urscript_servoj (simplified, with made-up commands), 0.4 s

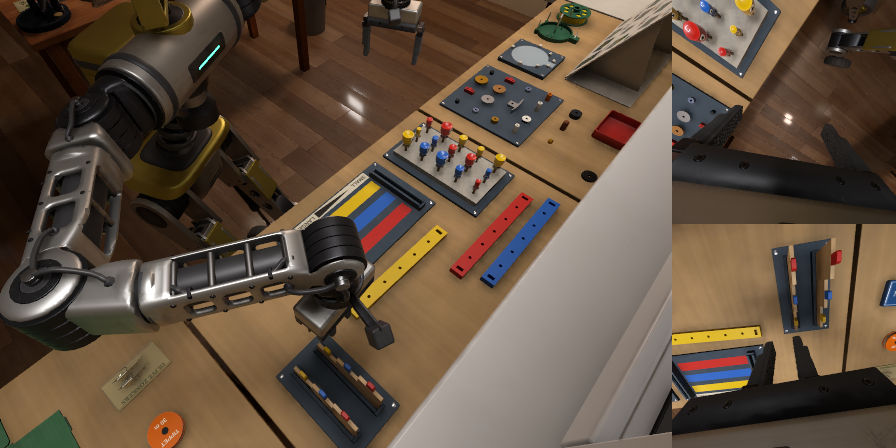R joints 100 60 -95 92 95 -94 52, 467 -336 964, 0 0 -100, -35 -94 0, 25. L joints 109 73 -99 114 99 -96 -51, 379 330 982, 0 0 -100, -100 3 0, 110. Torso joints 373. Base. Camera 543 -525 1527, -20 52 -83, 95 32 -2
right: servoj([1.7466, 1.0497, -1.6605, 1.6044, 1.6619, -1.6331, 0.9121])
right: rq_move(196)
left: servoj([1.8988, 1.2812, -1.7292, 1.9899, 1.7214, -1.6738, -0.8917])
left: rq_move(0)
set_torso([0.373])
set_base([0.000, 0.000, 0.0000])

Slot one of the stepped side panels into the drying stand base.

right: servoj([1.7088, 1.1053, -1.7065, 1.3981, 1.6313, -1.5736, 0.7203])
left: servoj([1.8968, 1.2818, -1.7306, 1.9906, 1.7194, -1.6714, -0.8920])
set_torso([0.374])
